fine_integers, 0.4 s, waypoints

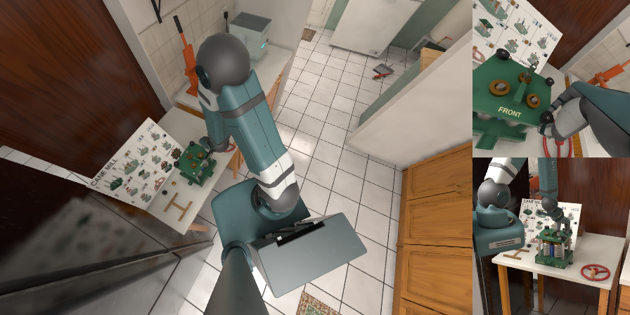R 427 150 184, 0 0 -100, 94 34 0, 15, tips 16 26 125, 15 67 126, 7 44 72. Base. Camera -2 151 929, 41 -15 -90, -35 -94 0
42732,15026,18394,-18014,-25727,-1,1454,1622,2588,12459,1469,6698,12604,680,4386,7219,0,0,0

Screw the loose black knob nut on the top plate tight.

42745,14998,18451,-17997,-25712,-8,1033,-143,3023,12392,3082,6277,12526,677,4380,7223,-54,0,2
